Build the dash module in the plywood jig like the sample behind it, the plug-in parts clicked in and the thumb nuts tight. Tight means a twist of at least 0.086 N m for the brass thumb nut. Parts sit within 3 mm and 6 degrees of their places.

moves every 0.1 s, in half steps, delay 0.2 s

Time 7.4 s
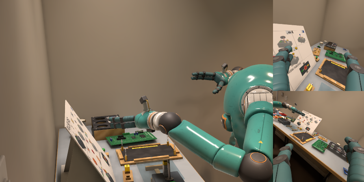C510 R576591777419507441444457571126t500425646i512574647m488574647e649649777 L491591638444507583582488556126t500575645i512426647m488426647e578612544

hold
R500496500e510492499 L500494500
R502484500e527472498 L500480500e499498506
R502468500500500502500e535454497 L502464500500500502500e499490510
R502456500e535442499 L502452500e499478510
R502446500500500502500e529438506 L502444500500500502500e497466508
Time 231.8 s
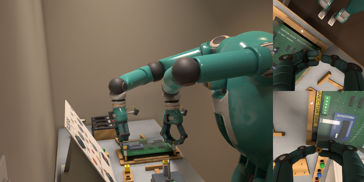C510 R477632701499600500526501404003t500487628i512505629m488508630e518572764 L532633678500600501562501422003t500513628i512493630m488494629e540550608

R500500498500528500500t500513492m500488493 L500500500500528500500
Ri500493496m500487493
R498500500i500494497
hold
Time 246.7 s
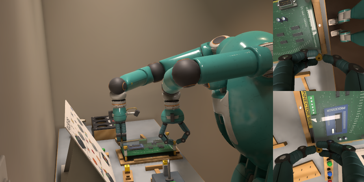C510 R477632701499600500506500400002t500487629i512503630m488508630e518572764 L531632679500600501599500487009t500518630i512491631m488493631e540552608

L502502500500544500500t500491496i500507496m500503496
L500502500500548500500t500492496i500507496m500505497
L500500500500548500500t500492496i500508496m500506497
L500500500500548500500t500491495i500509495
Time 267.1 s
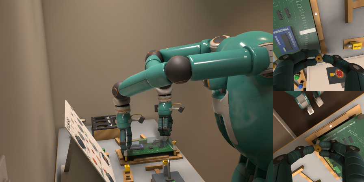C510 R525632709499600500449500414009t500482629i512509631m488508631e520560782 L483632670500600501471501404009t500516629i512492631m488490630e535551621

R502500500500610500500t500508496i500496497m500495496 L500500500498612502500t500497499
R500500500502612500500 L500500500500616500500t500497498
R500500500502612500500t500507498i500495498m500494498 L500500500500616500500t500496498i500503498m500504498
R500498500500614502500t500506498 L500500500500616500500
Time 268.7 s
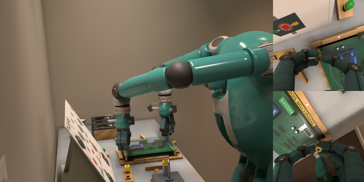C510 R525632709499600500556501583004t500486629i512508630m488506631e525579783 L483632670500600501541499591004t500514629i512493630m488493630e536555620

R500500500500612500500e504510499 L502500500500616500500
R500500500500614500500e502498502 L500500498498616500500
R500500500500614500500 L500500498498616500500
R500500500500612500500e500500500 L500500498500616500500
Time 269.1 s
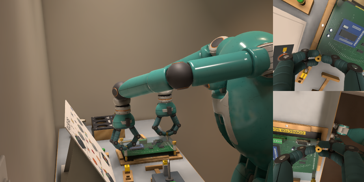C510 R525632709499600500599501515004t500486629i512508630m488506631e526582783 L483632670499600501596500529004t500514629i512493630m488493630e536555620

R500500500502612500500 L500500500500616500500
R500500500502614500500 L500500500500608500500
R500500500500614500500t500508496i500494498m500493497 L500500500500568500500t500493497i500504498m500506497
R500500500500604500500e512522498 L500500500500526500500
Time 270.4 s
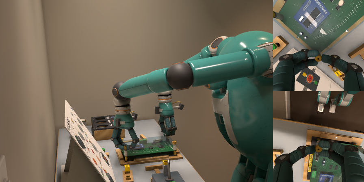C510 R525631709499600500539500408005t500485630i512508631m488507631e529588782 L483632670499600501580501440006t500515629i512493631m488492630e536556620

R500498500500434500500t500496499i500504499m500504499 L500498500500436500500t500504499i500496499m500496499
R500498500500402500500t500494499i500509499m500511499 L500498500500406500500t500506499i500490499m500492499
R500500500500386500500t500497500i500507499 L500500500500392500500t500502500m500493500
R500500500498384500500t500501500i500505500m500506500 L500502500502390500500t500500501i500494500
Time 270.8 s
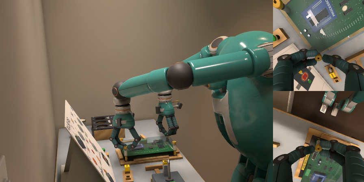C510 R525631709499600500569501427013t500482629i512512631m488510631e527584782 L483632670499600501596501472013t500518629i512489631m488488630e536555620

R500500500498384500500i500501500 L500502500502388500500t500498501m500498501e498492498
R500500500500382500500t500502500 L500500498500388500500
R500500500500382500500 L500498500500390500500
R500500500500382500500 L500498500500390500500
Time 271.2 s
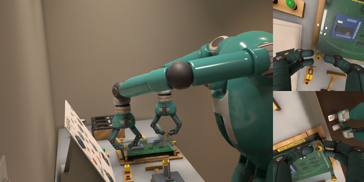C510 R525631709499600500600501504020t500481629i512518630m488518631e525578783 L483632670499600501586500551020t500519630i512482630m488482631e536554620

R502500500500382500500 L500500500500388500500
R500500500498384500500 L500500500502388500500
R500500500498384500500 L500500500502388500500
R500500500500382500500 L500502500500388500500
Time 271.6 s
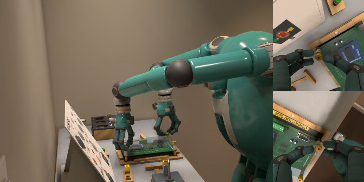C510 R525631709499600500552501585019t500481629i512518630m488518631e523573783 L483632670499600501512499599020t500519630i512482630m488482631e536554620

R500500500500382500500 L500500500500388500500
R498500500500384500500e492470499 L500500500500390500500
R500500500500384500500 L500500500500390500500
R500498500500382500500 L500500500500388500500
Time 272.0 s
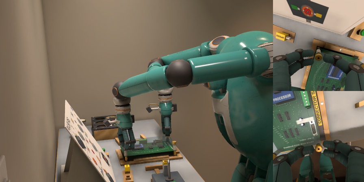C510 R525631709499600500469500595019t500481629i512517630m488518631e522568783 L483632670499600501435499576020t500519630i512482630m488482631e536553620

R500500500500382498500 L500500500502388500500
R500500500500382498500 L500500500502390500500e500490502
R500500500498382500500 L500500500500390500500
R500500500498382500500 L500498500500388500500
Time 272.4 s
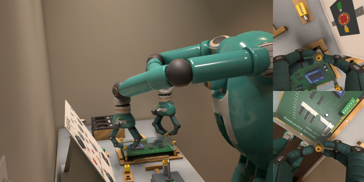C510 R525631709499600500412499548019t500481629i512517630m488518631e520563782 L483632670499600501401499515020t500519630i512482630m488482631e536552620

R500500502500384500500 L500500500500388500500
R500498500500384500500 L500500500500388500500
R500500500500382500500 L500500500502388500500
R500500500500382500500 L500500500502390500500
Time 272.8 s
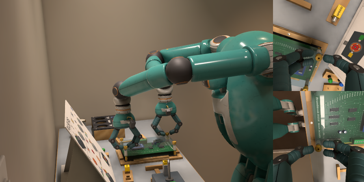C510 R525631709499600500411499455019t500481629i512517630m488518631e520559782 L483632670499600501428500430020t500519630i512482630m488482631e536551621

R500500500500384500500e495478495 L500500500502390500500
R500500500500392500500 L500500500500388500500
R500500500500430498500 L500500500500388498500
L500498500500396500500
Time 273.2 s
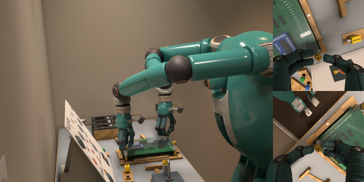C510 R525631709499600500466500406019t500481629i512517630m488518631e519555781 L483632670499600501492501400020t500519630i512482630m488482631e535550621

R500500500500496500500 L500500500500434500500
hold
L500500500500496500500
hold
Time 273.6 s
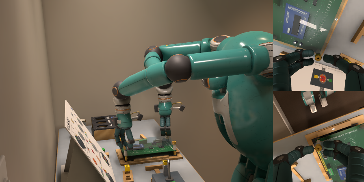C510 R525631709499600500486500401019t500481629i512517630m488518631e519555781 L483632670500600501550501413020t500519630i512482630m488482631e535550622

hold
R500502500500502500500t500504500i500496500m500496500 L500502500502502500500t500495500i500504500m500505500
R500504500500504500500i500495500m500495500 L500504502502504498500i500505500
R500504500500506500500t500504500m500495500 L500504500500506498500t500495500m500505500
R500502500500506500500t500499500i500495500m500495500 L500500502500506500500t500501500i500505500m500506500
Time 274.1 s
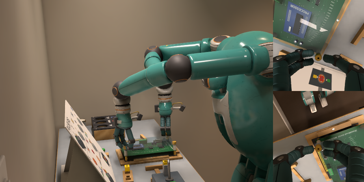C510 R525632709499600500485500401015t500484629i512515630m488516631e519555781 L483632670500600502549501413014t500516630i512484630m488485631e535550622

R500500500498506500500i500495500m500495500 L500500502500506502500i500505500m500505499
R500500500500508500500i500495500m500495500 L498500502500510500500i500505500m500505499
R500500500500524500500i500495500m500495500 L498500500500526500500i500505500m500505499
R498500500500548500500t500501500i500500499m500499500 L500500500500548500500i500505500m500500499
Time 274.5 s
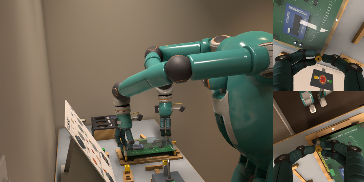C510 R525632709499600500480500402010t500483629i512510631m488510631e519556781 L483632671500600501544501410010t500517630i512490630m488490631e535550622

R500502502500578500500t500504498i500499498m500498498 L500500498500578500500i500502500m500499500
R500502502500600500500t500507497i500497498m500497497 L500502498500602500500t500496498i500501499m500501499
R500500500500610500500t500507496i500495497m500495496 L500502500500614500500t500493496i500503497m500504498
R500500500500614500500i500496498m500495497 L500502500500618502500t500491496i500505496m500506497
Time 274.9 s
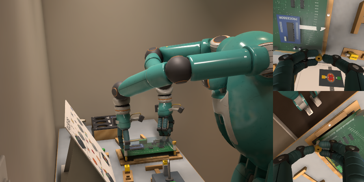C510 R525632709499600499433499426007t500485629i512509630m488509630e520558782 L483632671500600502492502400009t500517630i512492631m488491630e535551622

R500500500500616500500t500506497i500495498m500494497 L500500500500618502500t500493497
R500498500500616500500t500506498m500495498 L500500500500618500500i500506497m500505498
R500500500500614500500m500495498 L500500502498618500500t500494497
R500500500500614500500i500495498m500495498 L500500502500618500500m500506498
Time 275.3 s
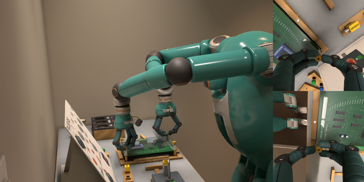C510 R525632709499600499401499490005t500486628i512507629m488508630e520563783 L483632670500600502426501433005t500514629i512492630m488493629e536553621

R500500500502614500500e502512500 L500500500500618500500m500505498
R500500500500614500500 L500500500500618500500
R500500500500616500500 L500500500500618502500
R500500500500616500500 L500500500500618500500
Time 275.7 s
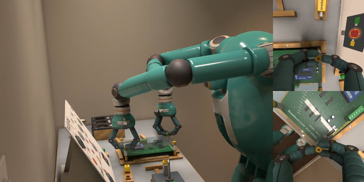C510 R525632709498600500426499567004t500486629i512507630m488508630e521566783 L483632670500600501401500514004t500514629i512493630m488493630e536554621

R500500500500614500500 L500500500500618500500
R500500500500614500500 L500500500500618500500
R500500502500614500500 L500500500500618502500
R500500500500614500500 L500500500500618500500
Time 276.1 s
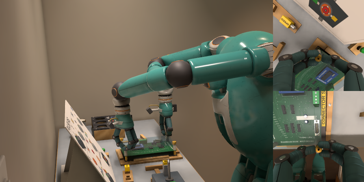C510 R525632709498600500512500599004t500486629i512507630m488508630e523571783 L483632670500600501456499590004t500514629i512493630m488493630e536555621

R500500500500614500500 L500500500500618500500
R500500500500616498500 L500500500500618500500
R500500500500616500500 L500500500500618500500
R500500500500614500500 L500500500500618500500
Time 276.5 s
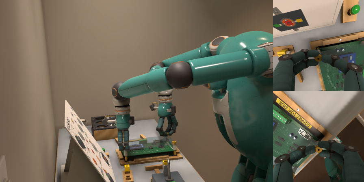C510 R525632709498600500576501565004t500486629i512507630m488508630e524577783 L483632670500600501530499595004t500514629i512493630m488493630e536555621

R500500500500614500500 L500500500500616500500
R500500500500614500500t500507496 L500500500500618500500
R500500500500614500500e507518497 L500500500500618500500
R500500500500614500500e498498500 L500500500502618500500
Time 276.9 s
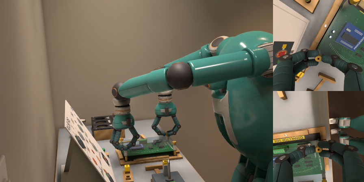C510 R525632709499600500597501476004t500486629i512507630m488508630e527583783 L483632670500600501596500529004t500514629i512493630m488493630e536556620

R500500500500614498500 L500500500500618500500
R500500500500608498500 L500498500500610500500
R500500500500568500500 L500500502500570500500
R500500500502526500500 L500500500500526500500
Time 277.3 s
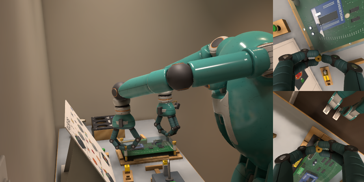C510 R525632709499600500548500413004t500486629i512507630m488508630e528586783 L483632670500600501585501447004t500514629i512493630m488493630e536556620

hold
R500500500500500500500
Rt500505497i500496498m500496498 Lt500495498i500504498m500504498
R500498500500496500500t500502499i500499499m500499499 L500498500500498500500t500498499i500501499m500501499
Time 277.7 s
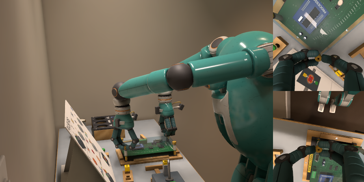C510 R525632709499600500538500408004t500486629i512507630m488508630e528586783 L483632670500600501578501438004t500514629i512493630m488493630e536556620

R500496500500494500500t500499500i500501500m500501500 L500496500500494500500t500501500i500499500m500499500
R500496500500484500500t500498500i500502500m500502500 L500496500500484500500t500502500i500498500m500498500
R500496500500468500500t500497500i500503500m500503500 L500496500500468500500t500503500i500497500m500497500
R500498500500434500500t500496499i500504499m500504499 L500498500500436500500t500504499i500496499m500496499
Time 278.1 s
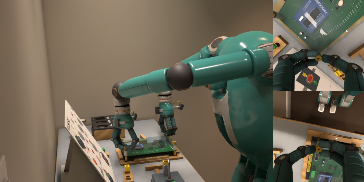C510 R525632709499600500546500411008t500484629i512509631m488510631e528586783 L483632670500600501584501445009t500516630i512491631m488491631e536556620

R500500500500402500500t500494500i500509500m500508500 L500500500500406500500t500505499i500491499m500491499e500492502
R500500500500386500500t500497500i500509500 L500502500500392500500t500503500i500493500m500493500
R500500500498382500500t500500501i500505500m500505500 L500500500500388500500t500500501
R500500500498382500500t500502500i500502500e488466502 L502500500500388500500m500498501
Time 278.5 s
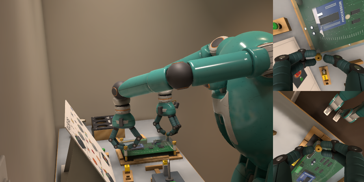C510 R525631709499600500593501463021t500480629i512517630m488517631e526581783 L483632670500600501599500510020t500521629i512483630m488484630e536555620

R500500500500382500500 L500500500500388500500t500498500
R500500500500382500500 L500500500500388500500
R500500500500384500500 L500500500502388500500
R500500500500384500500 L500498502500388500500
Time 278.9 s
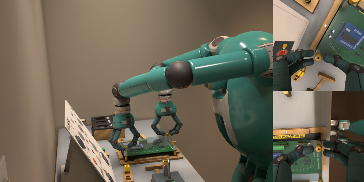C510 R525631709499600500593501538020t500481629i512518630m488518630e523574783 L483632670500600501568499574019t500519630i512483630m488483630e536555620

R500498500500382500500 L500500500500388500500
R500500500498382500500 L500500500500390500500
R500500500498382500500 L500500500500390500500
R500500500500382500500e494472497 L500500500500388500500
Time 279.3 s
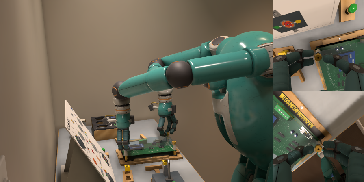C510 R525631709499600500531500595019t500481629i512518630m488518630e522570783 L483632670500600501493499600019t500519629i512483630m488483631e536554620

R500500500500384500500 L500500500500388500500
R500500500500384500500 L500500500500388500500e499490504
R500500500500382500500 L500502500500388498500
R500498500500382500500 L500498500500388500500
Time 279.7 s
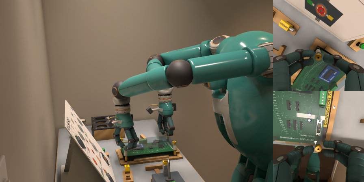C510 R525632709499600500439499579019t500481629i512518630m488518630e521564783 L483632670500600501416499554019t500519629i512483630m488483631e536553621

R500500500498384500500 L500500500500388500500
R500500500498384500500 L500500500500388500500
R500500500500382500500 L500500500500388500500
R500500500500382500500e495476493 L500498500500390500500
